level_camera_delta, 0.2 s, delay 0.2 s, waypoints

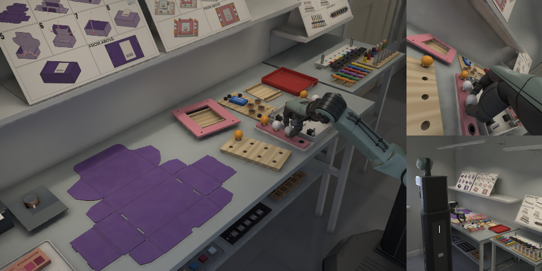R 290 770 1152, -7 96 27, -25 -28 93, 12, tips 22 34 148, 23 76 150, 8 54 76, -13 52 67. Base. Camera 1623, -1 57 82, 100 2 0

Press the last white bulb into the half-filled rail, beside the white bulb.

R500512500500499500488t503527491i503473490m500500500r500499501 B500500500
